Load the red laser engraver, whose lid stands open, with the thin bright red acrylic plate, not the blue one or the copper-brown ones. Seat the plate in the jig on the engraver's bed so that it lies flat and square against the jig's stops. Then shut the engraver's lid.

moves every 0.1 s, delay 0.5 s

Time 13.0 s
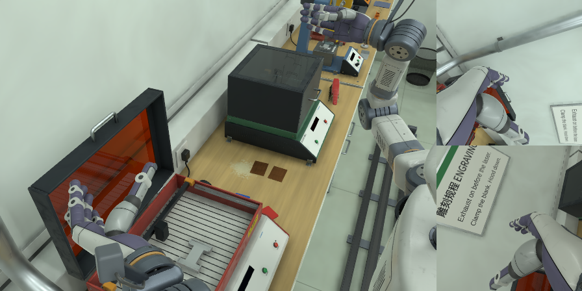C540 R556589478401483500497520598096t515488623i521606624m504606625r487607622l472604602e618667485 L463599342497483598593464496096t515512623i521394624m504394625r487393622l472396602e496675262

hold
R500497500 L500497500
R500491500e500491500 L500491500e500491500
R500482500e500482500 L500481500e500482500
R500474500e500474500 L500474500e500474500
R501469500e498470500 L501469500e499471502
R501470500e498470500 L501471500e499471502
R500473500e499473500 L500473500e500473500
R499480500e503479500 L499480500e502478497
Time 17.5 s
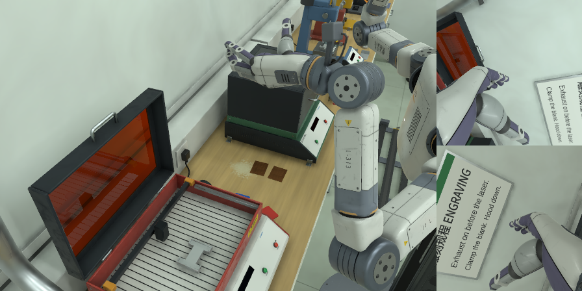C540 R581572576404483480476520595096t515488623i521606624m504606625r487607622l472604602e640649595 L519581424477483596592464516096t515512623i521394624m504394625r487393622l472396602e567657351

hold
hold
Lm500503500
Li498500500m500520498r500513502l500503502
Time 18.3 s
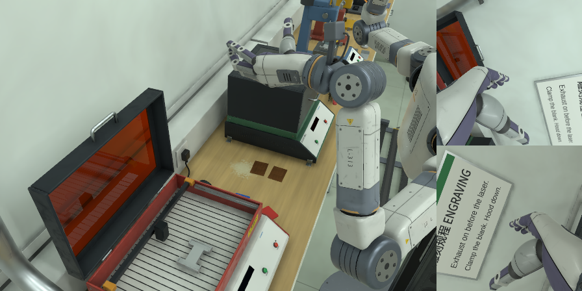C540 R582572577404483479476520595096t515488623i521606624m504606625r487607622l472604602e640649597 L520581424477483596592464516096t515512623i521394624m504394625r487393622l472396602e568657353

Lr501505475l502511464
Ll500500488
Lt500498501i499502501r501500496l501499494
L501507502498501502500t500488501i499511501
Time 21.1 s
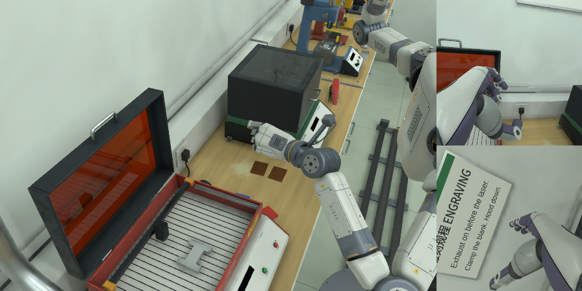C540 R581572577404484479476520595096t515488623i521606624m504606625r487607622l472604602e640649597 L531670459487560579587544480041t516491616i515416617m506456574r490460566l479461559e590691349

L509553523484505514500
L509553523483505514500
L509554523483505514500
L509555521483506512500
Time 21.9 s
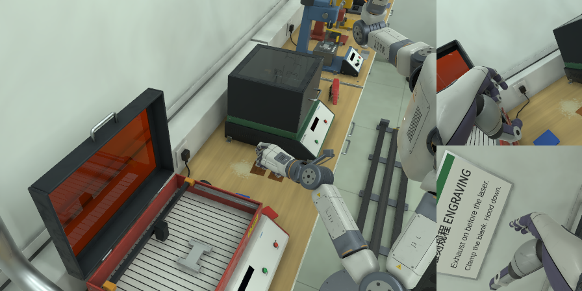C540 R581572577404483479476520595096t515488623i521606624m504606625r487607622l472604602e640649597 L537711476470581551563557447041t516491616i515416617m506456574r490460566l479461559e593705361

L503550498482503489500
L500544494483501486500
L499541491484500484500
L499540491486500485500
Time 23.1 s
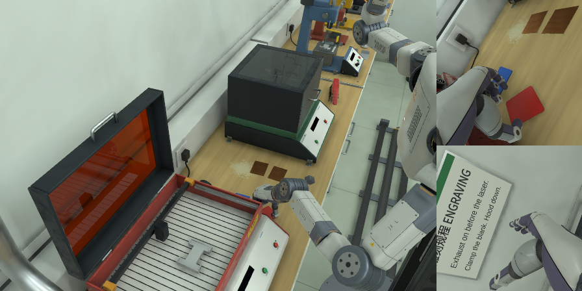C540 R581572577404484479476520595096t515488623i521606624m504606625r487607622l472604602e640649597 L541766476494600498558502418041t516491616i515416617m506456574r490460566l479461559e584708378

L500502500
L501503501
L502504502
L502504502
L502504502
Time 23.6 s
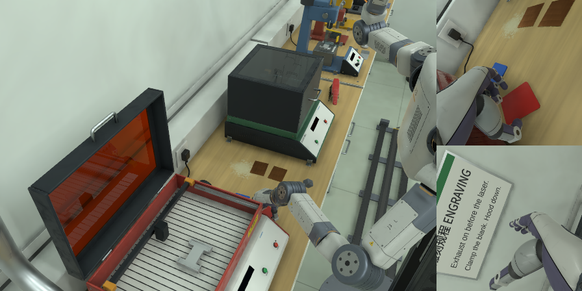C540 R581572577404483479476520595096t515488623i521606624m504606625r487607622l472604602e640649597 L541769476495600497558500418041t516491616i515416617m506456574r490460566l479461559e584708380

L502504501
L502505501
L501506500
L500506501
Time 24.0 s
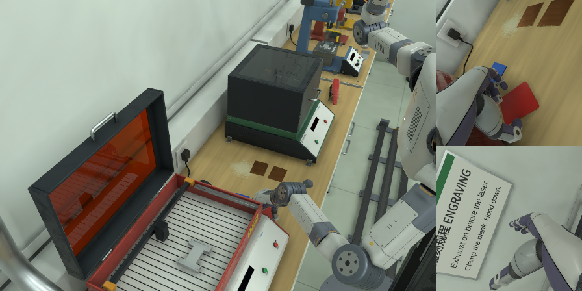C540 R581572577404483479476520595096t515488623i521606624m504606625r487607622l472604602e640649597 L542770476495600497558500418041t516491616i515416617m506456574r490460566l479461559e584709380

L500506500
L500506500
L500500500
L499500499
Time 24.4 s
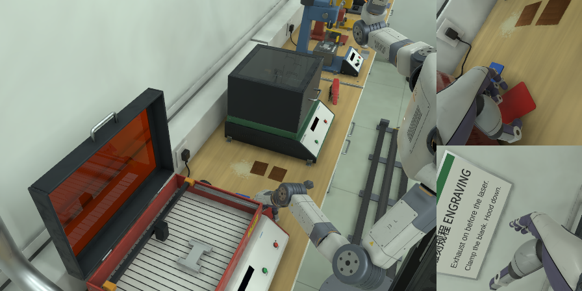C540 R581572577404483479476520595096t515488623i521606624m504606625r487607622l472604602e640649597 L542772477495600497558500418041t516491616i515416617m506456574r490460566l479461559e585709381

hold
L499500499
Lt499500500
hold
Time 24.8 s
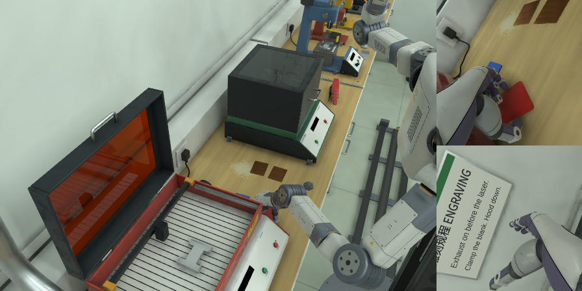C540 R582571577404483479476520595096t515488623i521606624m504606625r487607622l472604602e640649597 L542773477495600497558500418041t515492616i515416617m506456574r490460566l479461559e585710382

hold
L499501500
L499502500t500498498i500502498
L500503500t500497500i500503500
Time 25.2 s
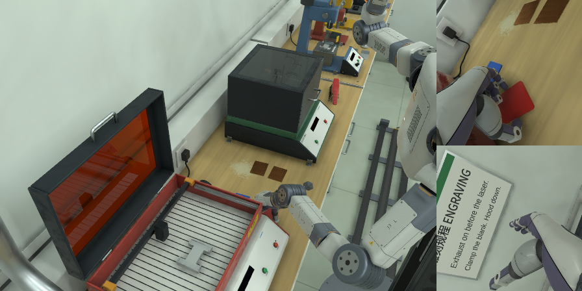C540 R581572577404484479476520595096t515488623i521606624m504606625r487607622l472604602e640649597 L542773477496600497558500418041t516491616i515416617m506456574r490460566l479461559e585710381

L500504500t501493499i501506499m500500497r500499498l500500498
L500505500t501490499i501509499r500500497
L500506500t501489499i501510498m500500497r500500497l501500497
L500507500t501492499i501506498m500500497r500500497
Lt501492499i501506498m500500497r500500497l501499497
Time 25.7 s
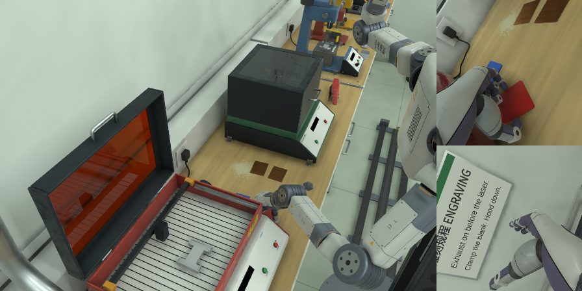C540 R581572577404483479476520595096t515488623i521606624m504606625r487607622l472604602e640649597 L542774477495600497558500418039t515490615i515417616m506456574r490460566l479461559e585710381

L501508499m500500497r500500497
L501507499t501491499i501506498m500500497r500500497l500500498
L501504499t501491499m500500497r500499497l500500498
L500501499500500499500
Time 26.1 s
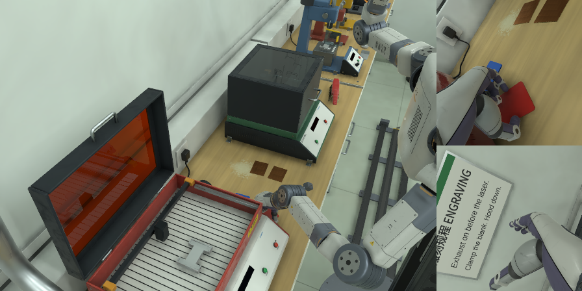C540 R582571577404483479476520595096t515488623i521606624m504606625r487607622l472604602e640649597 L542774477495600497558500418032t515486614i515422615m506456571r490460563l479461557e585710382

L500495500t501491499i501507498m500500497r500499498l500499498
L500489500
L500482500
L500479500m500499498r499499499l500499499
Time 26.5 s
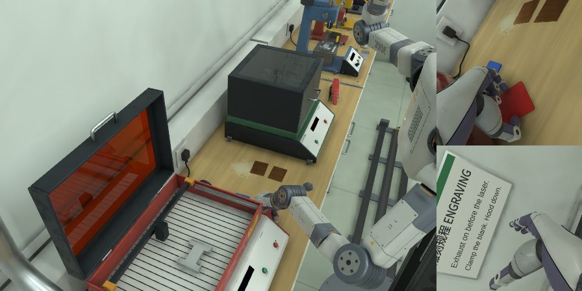C540 R582571577404483479476520595096t515488623i521606624m504606625r487607622l472604602e640649597 L542774477495600497558500418033t515487613i516422614m506456567r490460560l479460554e586710382

L500483500
hold
L500498500t500492498r500499499
hold
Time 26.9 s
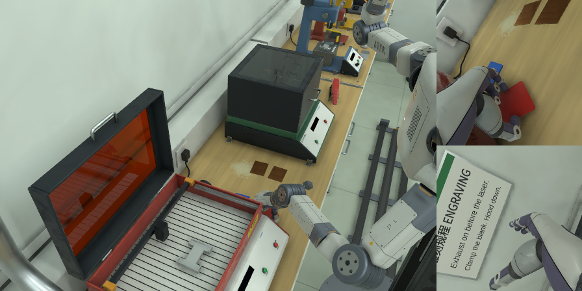C540 R581572577404484479476520595096t515488623i521606624m504606625r487607622l472604602e640649597 L542772477496600497558500418033t515486613i516421614m506456564r490459557l479460552e585710381

hold
L500489500
L500477501501500501500
L498461502504499504500
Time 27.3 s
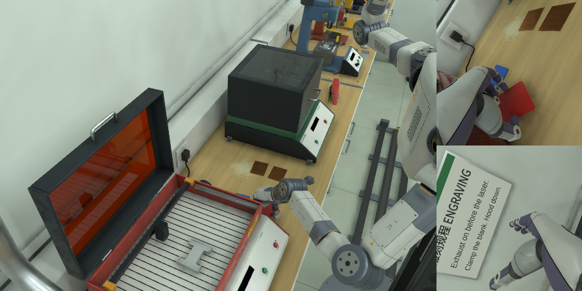C540 R581571577404483479476520595096t515488623i521606624m504606625r487607622l472604602e640649597 L542767476496600497558500418033t515486613i516421614m506455563r490458557l478459551e584708380

L497454503507498507500
L494450506511497510500
L493452508513496513500e505499490
L492453508515496514500
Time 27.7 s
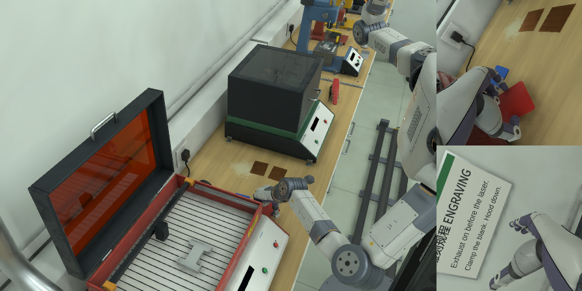C540 R581572577404483479476520595096t515488623i521606624m504606625r487607622l472604602e640649597 L542765477496600497558500418033t515486613i516421614m506455562r490458556l478459551e584708380

L492454508515496515500
L491455505515495514500
L487455500515494514500
L481458490514493513500
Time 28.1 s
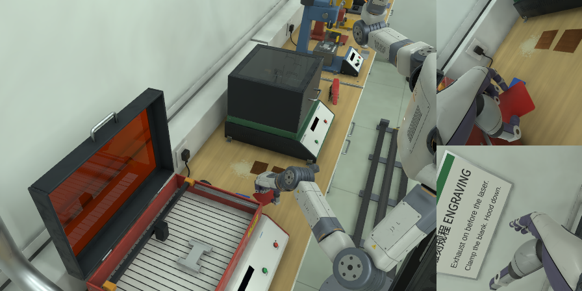C540 R581572577404483479476520595096t515488623i521606624m504606625r487607622l472604602e640649597 L540747479486599507559514421033t515486613i516421614m506455562r490458556l478459551e583706376

L475462479513492513500
L469470466511492510500
L467480458508492506500e509490471
L466489452505492502500e506485469
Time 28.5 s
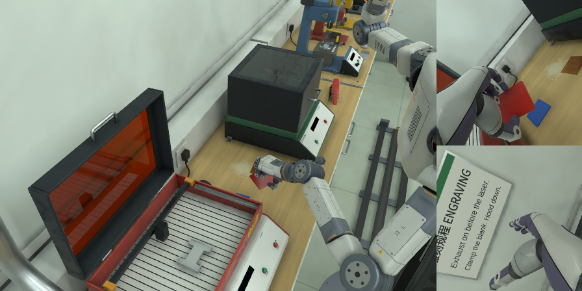C540 R581572577404483479476520595096t515488623i521606624m504606625r487607622l472604602e640649597 L536730482467591524559540430033t515486613i516421614m506455562r490458556l478459551e587708374

L466494451504491501500e506484470
L466497450503492500500e507483472
L467498450502492500500e506483474
L466498450502492499500
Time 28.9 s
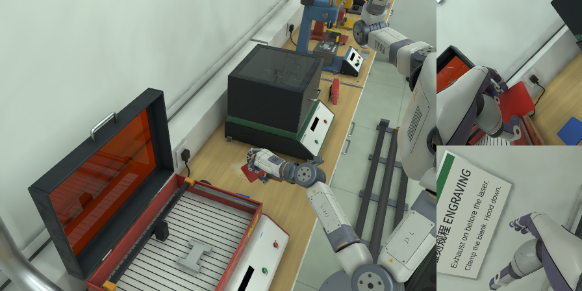C540 R581572577404483479476520595096t515488623i521606624m504606625r487607622l472604602e640649597 L526716473451581533558559443033t515486613i516421614m506455562r490458556l478459551e592709368

L467499451501492498500
L466504453499493494500
L466509456497493491500
L466516462494494486500
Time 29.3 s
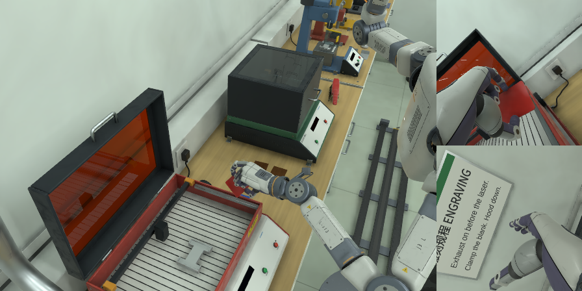C540 R581572577404483479476520595096t515488623i521606624m504606625r487607622l472604602e640649597 L513713454447578532563562452033t515486613i516421614m506455562r490458556l478459551e595703357

L469521468492496483500
L472523474491497481500
L476524479491497481500
L478524482491498481500
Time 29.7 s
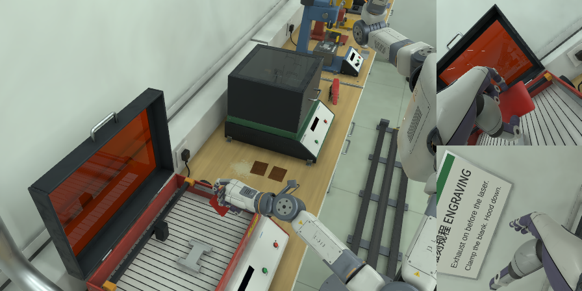C540 R581571577404483479476520595096t515488623i521606624m504606625r487607622l472604602e640649597 L501714436448581527570559459033t515486613i516421614m506455562r490458556l478459551e595695349

L480524484491499481500
L480523486492499482500
L482522488492499483500
L486517490494499487500
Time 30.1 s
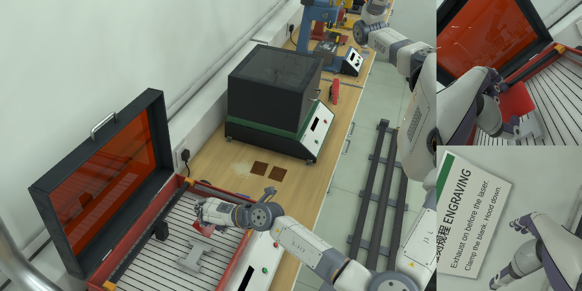C540 R581572577404483479476520595096t515488623i521606624m504606625r487607622l472604602e640649597 L490722424466592517583538459033t515486613i516421614m506455562r490458556l478459551e587684346

L490512493495499491500
L495506496
L498502498499500498500
L500500499
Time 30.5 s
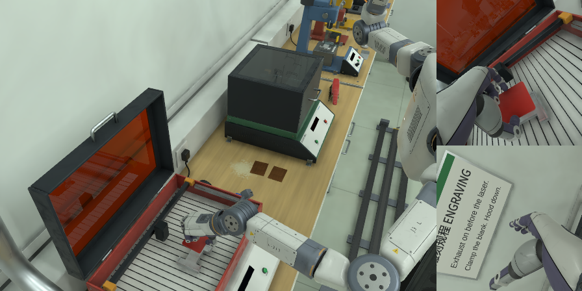C540 R581572577404483479476520595096t515488623i521606624m504606625r487607622l472604602e640649597 L484731417489599506590513458033t515486613i516421614m506455562r490458556l478459551e577680353

L500499500500500500500
hold
hold
L502510502502499499500
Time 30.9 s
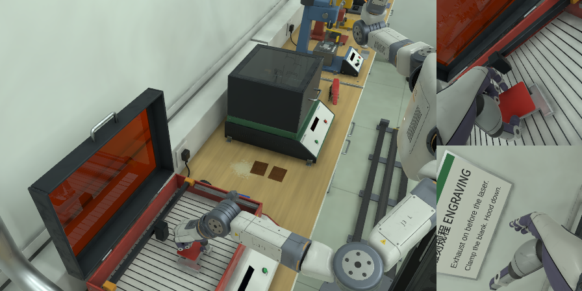C540 R581572577404484479476520595096t515488623i521606624m504606625r487607622l472604602e640649597 L481736414500600500591500458033t515486613i516421614m506455562r490458556l478459551e572679359

L504520505505499498500e501505503
L504525506505500497500e502508505
L502522504503500498500e501507505
L501514502
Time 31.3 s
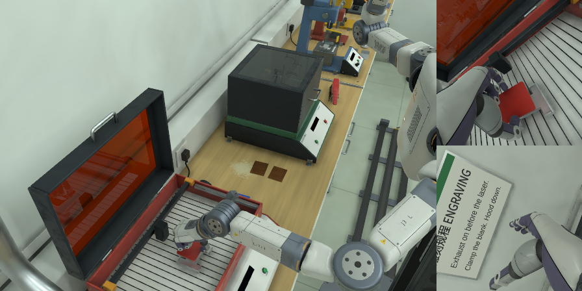C540 R581572577404483479476520595096t515488623i521606624m504606625r487607622l472604602e640649597 L481736414500600500591500458033t515486613i516421614m506455562r490458556l478459551e572679359

hold
L500500500
hold
hold
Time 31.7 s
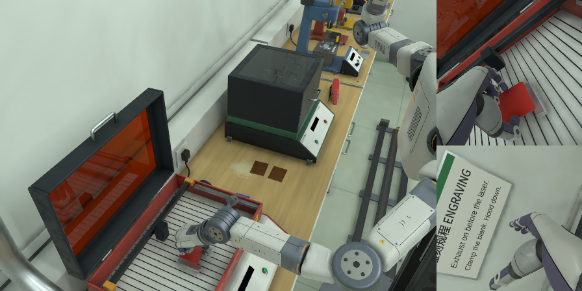C540 R581572577404483479476520595096t515488623i521606624m504606625r487607622l472604602e640649597 L482742416503600505591500458033t515486613i516421614m506455562r490458556l478459551e572681360

L500502500501500500500
L500504501
L500506501
L500505501
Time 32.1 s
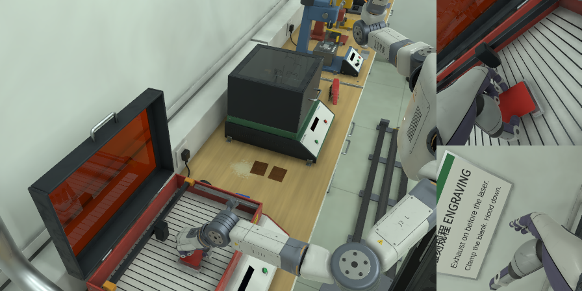C540 R581572577404483479476520595096t515488623i521606624m504606625r487607622l472604602e640649597 L482745416503600506591500459033t515486613i516421614m506455562r490458556l478459551e572682361

L500505500
L500504500
hold
hold
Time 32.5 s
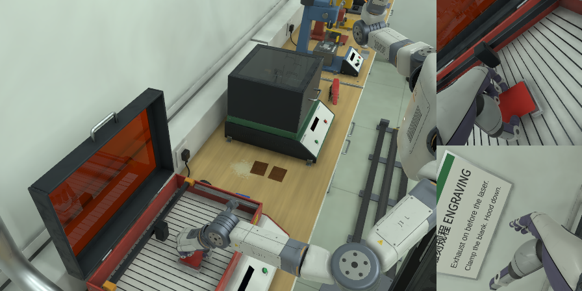C540 R581572577404483479476520595096t515488623i521606624m504606625r487607622l472604602e640649597 L482746417503600507591500459033t515486613i516421614m506455562r490458556l478459551e572683361

L500500500
hold
hold
Lt500496499i500504499
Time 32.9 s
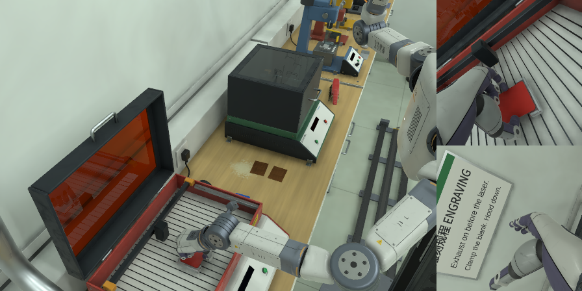C540 R581572577404483479476520595096t515488623i521606624m504606625r487607622l472604602e640649597 L482747417503600506591500459033t515486613i516421614m506455562r490458556l478459551e572684362

Lt500500501i500501500
Lt500502503i500498504
Lt500504506i500496507
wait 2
Lt500500502i500500501
Lt500500501
L500496500
L500489500
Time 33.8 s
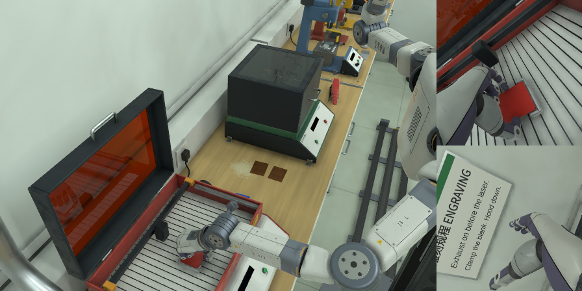C540 R582572577404483479476520595096t515488623i521606624m504606625r487607622l472604602e640649597 L482747417503600507591500459038t515489617i515417619m506455562r490458556l478459551e572684362

L500478500500500501500
L501468499500500502500t500501500i500499499m500501503r500501502l500501501
L503461498500500505500t500502500i500498499m500501506r500501504l500501503
L504457497499500508500m500500507r500503505l501503504
L505461497499500509500t500502500i499498500m500500506r500501506l501501505
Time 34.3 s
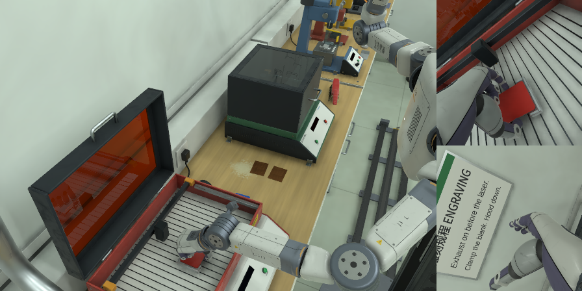C540 R581572577404483479476520595096t515488623i521606624m504606625r487607622l472604602e640649597 L482747417503600507591500459040t515490620i515416621m506455562r490458556l478459551e572684362

L504468498499500508500m500500506
L503481499r500499503l500500503
L501491500500500502500i500499500r500500502
L500498499r500500502l500500502
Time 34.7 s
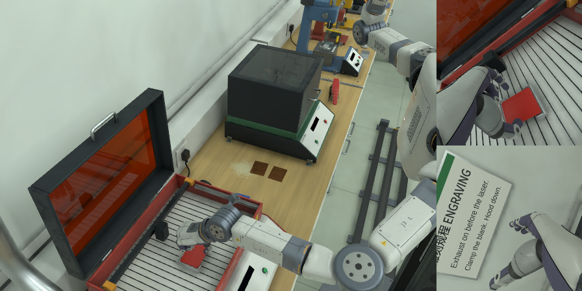C540 R581572577404483479476520595096t515488623i521606624m504606625r487607622l472604602e640649597 L482737416500600507591503459040t515491620i516416620m506456565r490459558l478459552e573680358

hold
Lr500500501
hold
Lt500502501i501497502m500501505
